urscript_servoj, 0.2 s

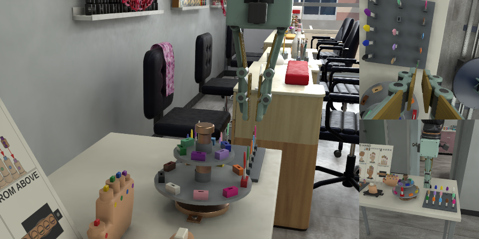R joints 24 28 122 2 30 64, 593 -244 1003, 0 2 -100, -100 -1 0, 13. Torso joints 146. Camera 515 586 1215, 26 -93 -28, -96 -27 2
servoj([0.4202, 0.4864, 2.1354, 0.0384, 0.5286, 1.1106])
rq_move(236)
set_torso([0.146])

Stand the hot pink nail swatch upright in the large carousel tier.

servoj([0.4919, 0.5319, 2.0930, 0.0003, 0.5161, 1.0732])
